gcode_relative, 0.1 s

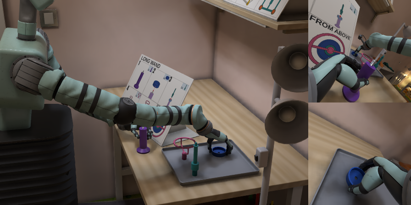R 733 -221 757, 11 18 -98, 91 -42 3, 49, tips 13 10 105, 18 72 106, 3 72 105. L 457 -117 804, 0 -99 -17, -100 0 -1, 23, tips 13 -21 104, 18 -56 105, 2 -56 105. Base. Camera 155 -1522 1555, 22 89 -39, 97 -24 0

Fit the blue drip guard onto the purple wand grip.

T1 G91 G1 X0.0 Y0.0 Z0.0 A0.0 B0.0 C0.0 S32.9
T1 M100 (thumb) -0.1 -3.0 2.5
T2 G91 G1 X0.0 Y0.0 Z0.0 A0.0 B0.0 C0.0 S8.0
